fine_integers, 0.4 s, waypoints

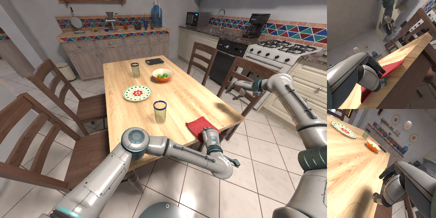R 680 -451 135, 25 13 -96, 86 42 28, 45, tips 15 18 122, 21 77 123, 4 77 123, -13 78 119, -28 79 107. L 476 -273 11, 63 -10 -77, -76 12 -64, 8, tips 15 -36 122, 21 -60 122, 4 -58 123, -13 -56 119, -27 -59 108. Camera 133 -3 545, 73 -3 -69, -4 -100 0
67991,-45063,13514,15697,25251,3663,4457,1453,1766,12172,2120,7720,12286,374,7725,12282,-1276,7792,11942,-2790,7950,10690,47635,-27290,1140,-16905,19707,-7184,769,1533,-3599,12183,2084,-5979,12220,415,-5756,12297,-1265,-5620,11946,-2718,-5927,10767

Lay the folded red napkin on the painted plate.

67987,-45024,13444,15698,25252,3665,4450,1465,1741,12173,2116,7726,12284,378,7646,12279,-1272,7798,11939,-2786,7965,10667,47835,-27295,1340,-16918,19732,-7128,0,1538,-4238,12190,2085,-5855,12153,414,-4965,12307,-1267,-4820,11950,-2718,-5305,10660
